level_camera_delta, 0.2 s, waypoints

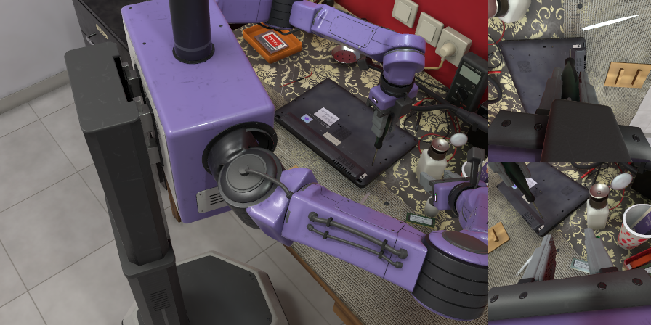R 405 919 696, -9 58 81, 99 0 11, 42. L 311 903 832, 0 100 -1, -88 -1 -47, 23. Base. Camera 1096, 0 78 63, 100 1 0

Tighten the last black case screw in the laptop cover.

R500500500 L484505489501437501477 B500500500
